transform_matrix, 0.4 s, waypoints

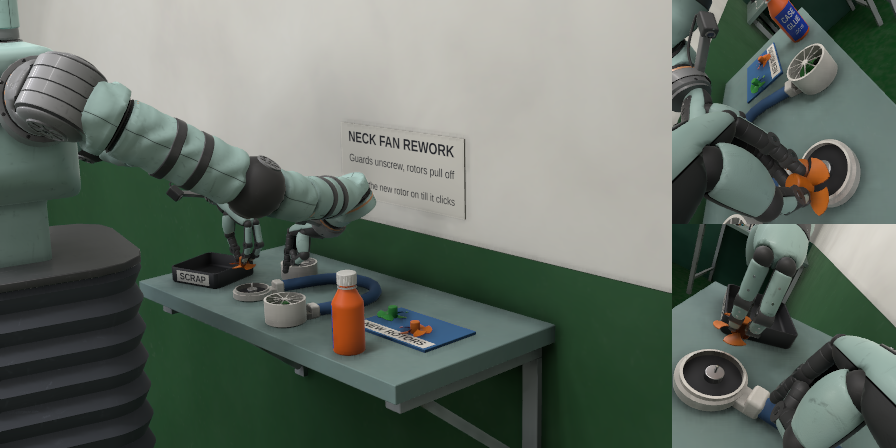R 458 11 48, -33 14 -93, 3 99 14, 0, tips 18 37 68, 13 51 107, 5 37 62. L 392 64 70, 1 -2 -100, -47 88 -2, 7, tips 12 -28 105, 21 -47 106, 5 -48 105. Base. Camera -269 -1663 585, 43 87 -24, 89 -45 -4
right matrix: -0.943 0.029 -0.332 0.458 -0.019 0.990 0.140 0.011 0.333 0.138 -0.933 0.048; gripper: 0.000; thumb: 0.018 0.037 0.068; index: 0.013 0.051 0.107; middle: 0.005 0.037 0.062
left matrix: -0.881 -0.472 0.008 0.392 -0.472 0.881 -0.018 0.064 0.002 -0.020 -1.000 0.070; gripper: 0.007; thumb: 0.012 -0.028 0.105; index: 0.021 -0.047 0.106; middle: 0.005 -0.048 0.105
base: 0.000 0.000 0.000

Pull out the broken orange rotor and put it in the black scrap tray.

right matrix: -0.960 0.126 -0.249 0.483 0.095 0.987 0.132 -0.068 0.263 0.103 -0.959 0.067; index: 0.014 0.040 0.105
left matrix: -0.776 -0.631 0.007 0.373 -0.631 0.776 -0.003 0.152 -0.003 -0.007 -1.000 0.066; gripper: 0.000; thumb: 0.015 -0.042 0.100; index: 0.018 -0.040 0.104; middle: 0.005 -0.042 0.102
base: 0.000 0.001 -0.001
